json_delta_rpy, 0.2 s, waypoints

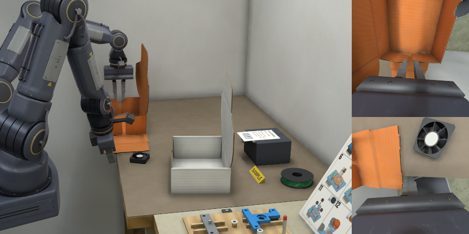R 354 -68 842, 26 23 -94, -27 -91 -30, 0. L 544 301 927, -1 0 -100, -94 35 1, 18. Base. Camera -163 -1395 1459, 47 82 -32, 87 -49 0

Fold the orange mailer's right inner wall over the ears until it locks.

{"right": {"position": {"x": 4.7, "y": 5.2, "z": -15.5}, "rotation": {"roll": -0.1, "pitch": -0.3, "yaw": 0.0}}, "left": {"position": {"x": -0.5, "y": 0.3, "z": -6.9}, "rotation": {"roll": -0.3, "pitch": -0.4, "yaw": 0.0}}}
